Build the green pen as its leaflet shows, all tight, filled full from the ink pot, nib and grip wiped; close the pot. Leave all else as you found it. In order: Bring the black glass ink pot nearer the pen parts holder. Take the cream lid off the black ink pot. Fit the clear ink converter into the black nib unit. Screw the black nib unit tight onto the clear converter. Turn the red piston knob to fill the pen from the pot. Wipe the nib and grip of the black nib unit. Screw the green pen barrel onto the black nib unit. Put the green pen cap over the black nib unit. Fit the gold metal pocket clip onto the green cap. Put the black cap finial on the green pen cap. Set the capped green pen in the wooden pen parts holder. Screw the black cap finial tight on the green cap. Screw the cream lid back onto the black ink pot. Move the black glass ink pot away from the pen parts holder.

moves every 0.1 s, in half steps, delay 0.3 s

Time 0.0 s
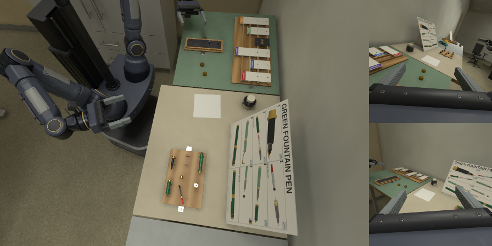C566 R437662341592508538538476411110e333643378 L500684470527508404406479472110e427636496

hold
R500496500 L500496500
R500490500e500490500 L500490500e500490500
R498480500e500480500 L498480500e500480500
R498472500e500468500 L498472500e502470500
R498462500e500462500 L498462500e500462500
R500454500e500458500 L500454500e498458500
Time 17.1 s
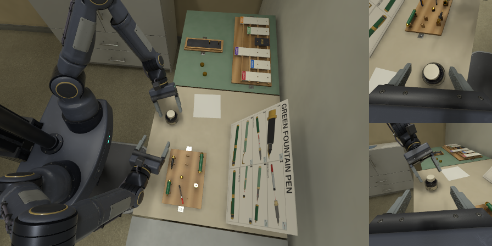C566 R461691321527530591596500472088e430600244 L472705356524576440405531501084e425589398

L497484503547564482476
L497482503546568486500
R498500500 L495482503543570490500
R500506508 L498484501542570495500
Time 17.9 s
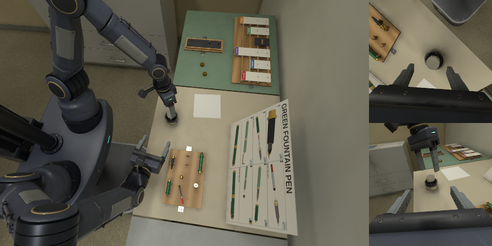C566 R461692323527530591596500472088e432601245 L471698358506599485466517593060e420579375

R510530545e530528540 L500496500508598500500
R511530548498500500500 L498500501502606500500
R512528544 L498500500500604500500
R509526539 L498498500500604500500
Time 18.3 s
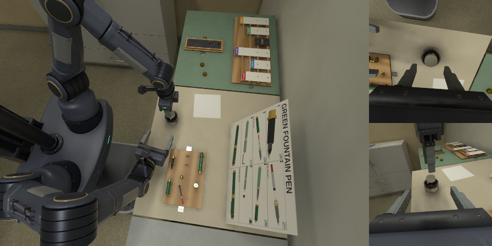C566 R464699332526531591596501472088e438607252 L471696357501600500528500596060e421579372

R508524537 L498498500500606500500
R508518529 L498498500500608500500
R504512519 L498500500500606500500e504508517
R502506511 L498498500500606500500
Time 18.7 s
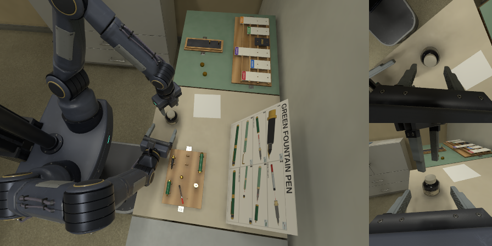C566 R466704341526531591596500472088e443614258 L471696357500600500587500549060e422580378

L496498499500606500500
L498498500500606500500
L498500500500606498500
L498498500500606498500
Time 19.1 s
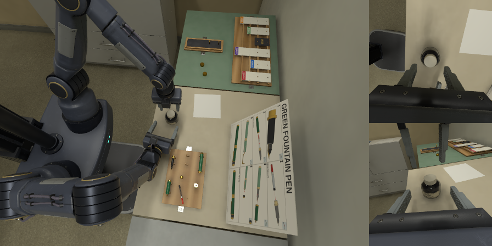C566 R467706343527531591596500472088e444616260 L471696357500600500599500484060e423581381

L498498500500606500500
L498498500500606500500
L499500498500600500500
L496500499500564500500
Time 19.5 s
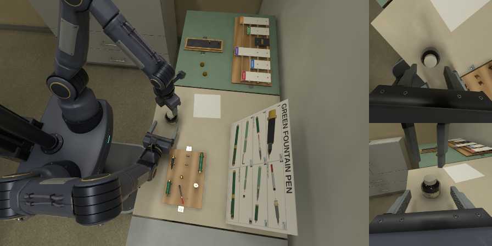C566 R467706343527531591596500472088e444616260 L471696357500600500560500420060e423583386

L498498500500524500500
hold
L499498498
hold
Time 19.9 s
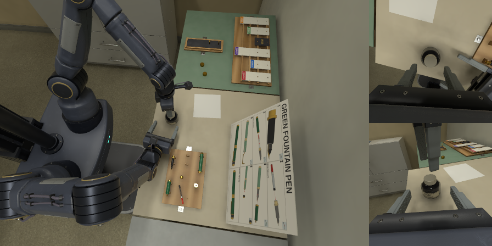C566 R467706343527531591596500472088e444616260 L471697357500600500506500400060e424585391

hold
hold
hold
L499500498
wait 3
R500510508500500500488 L496508499500500500488
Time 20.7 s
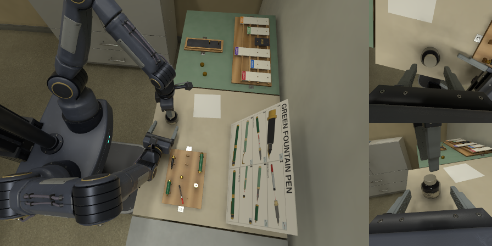C566 R467706343527531591596500472088e444616260 L471697357500600500506500400060e424585391

R504522519 L496520499
R507530532 L496532499
R509532541 L498538500
R513530550 L498542500
R515524551 L498540500
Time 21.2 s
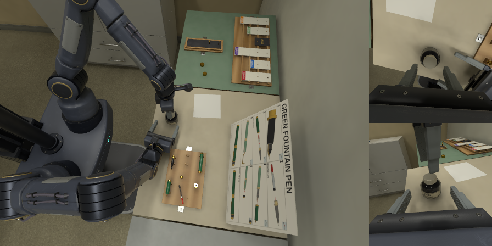C566 R468709346526531591596500472088e445618262 L471700357500600500506500400050e426586390

R511516542 L498532500
R504508528 L498520500
R502502511 L498508500
R500500502
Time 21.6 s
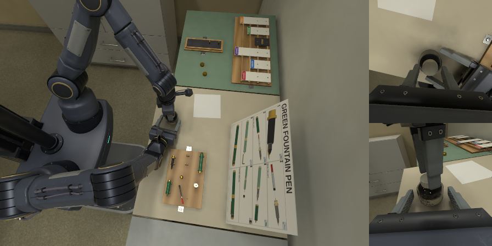C566 R471716358526531591596500472076e448627271 L471709357500600500506500400048e432590389

hold
R498500500500500500479 L499498498500500498482
R498498500
hold
hold
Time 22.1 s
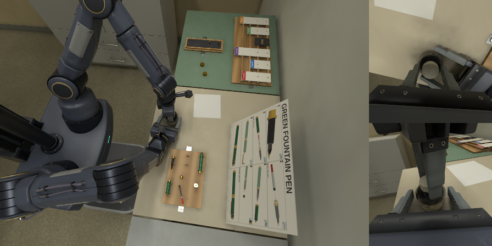C566 R472716359527531591596500472076e448628272 L471710357500600500506500400048e433591389

hold
hold
hold
R498498500500500500492 L498498500500500500492
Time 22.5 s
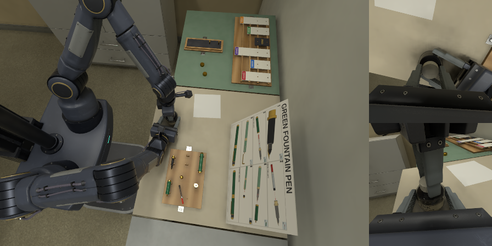C566 R472716359527531591596500472061e448628272 L471710357500600500506500400036e433590388

hold
hold
hold
L499498498500456500500
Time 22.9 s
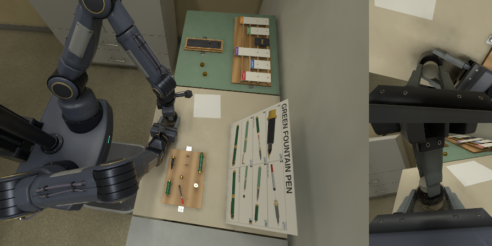C566 R472716359527531591596500472061e448628272 L471710357500600500506500400036e433590388

L499498498500414500500
L500498498500390500500
L500498500500386500500
L498498500500388500500
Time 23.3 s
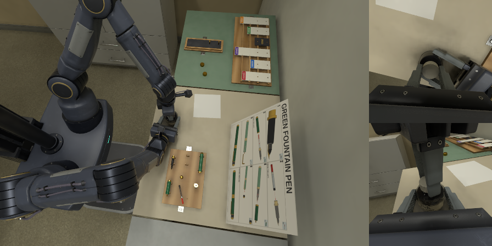C566 R472716359525531591596500473061e448628272 L471710357500600500515500401036e433590388

L498498500500390500500e499488459
L498498500500392500500
L499498498500394500500
L498498500500394500500
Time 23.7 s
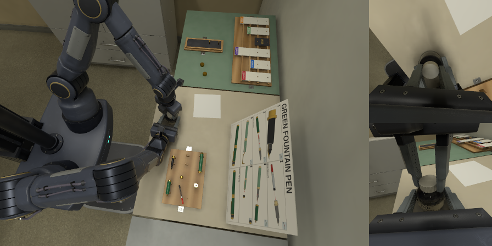C566 R472716359527532591596500472061e448628272 L471710357500600500581500442036e432588381

L498498500500394500500
L498498500500394500500
L498498500500392498500
L496498499500394498500
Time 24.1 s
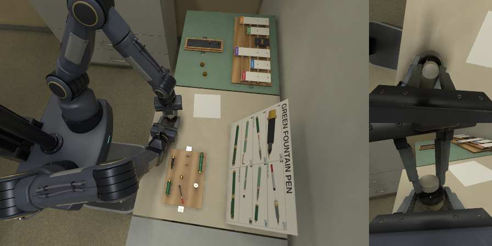C566 R472716359527532591596500472061e448628272 L471710357500600500599500517036e432585373

L496498499500394500500
L498498500500392500500
L498498500500394498500
R499498498 L498498500500392498500e495502450
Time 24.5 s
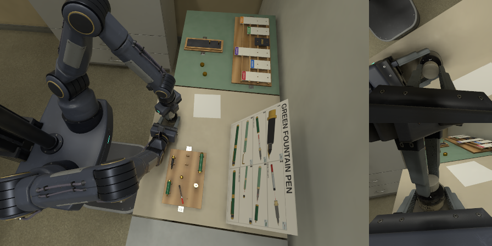C566 R472716359527531591596500472061e448628272 L471710357500600500550500587036e431584364

L498498500500394500500
L498498500500394500500
L498498500500394498500
L498498500500392498500
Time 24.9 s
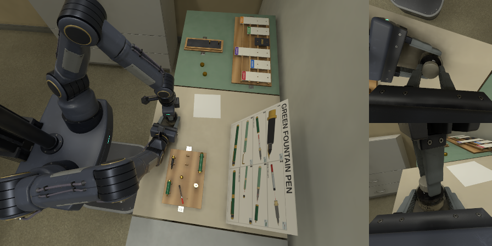C566 R472716359527531591596500472061e448628272 L471710357500600500475500597036e430585354

L498498500502394500500
L498498500502394500500
L498498500500394498500
L498498500500392498500
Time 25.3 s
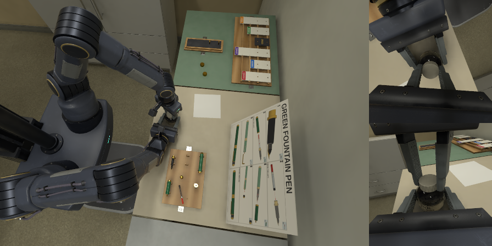C566 R472716359527531591596500472061e448628272 L471710357500600499419500559036e429585347

L498498500502392500500e496524439
L498498500502394500500
L498498500500394498500
L498498500500394498500
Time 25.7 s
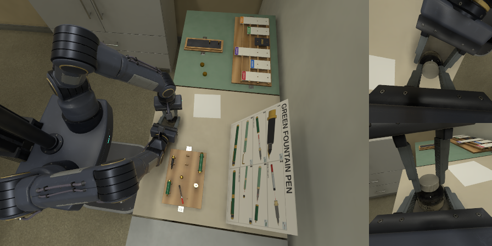C566 R472716359527531591596500472061e448628272 L471710357500600499401500485036e428588337

L498498500500394500500
L498498500502394500500e498538446
L498498500502392500500
L498498500500394500500
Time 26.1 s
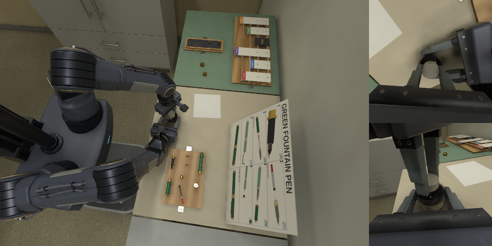C566 R472716359527531591596500472061e448628272 L471710357500600500448500414036e427595324

L498498500500398500500
L498498500500436500500
hold
hold
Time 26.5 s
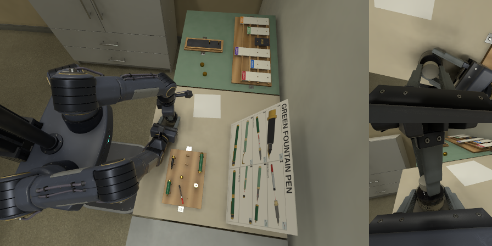C566 R472716359526531591596500472061e448628272 L471710357500600500515500401036e427600316

hold
hold
L500498502
hold
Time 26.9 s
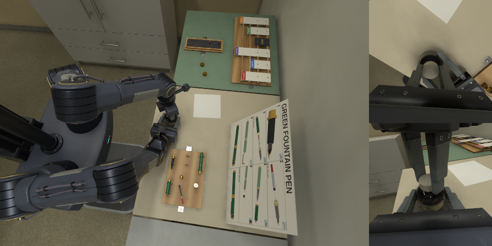C566 R472716359527532591596500472061e448628272 L471710357500600500542500409036e426603314

hold
hold
L500498502500500500510
L500498502500500500509
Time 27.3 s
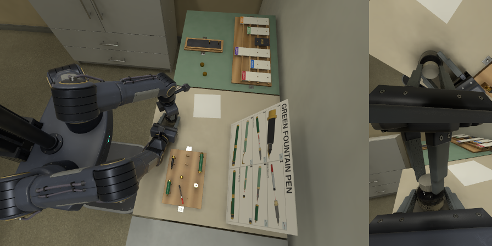C566 R472716359527532591596500472061e448628272 L471709357500600500541500409036e427603314

hold
hold
L496498499500506500500
L496498499500542498500e499494506
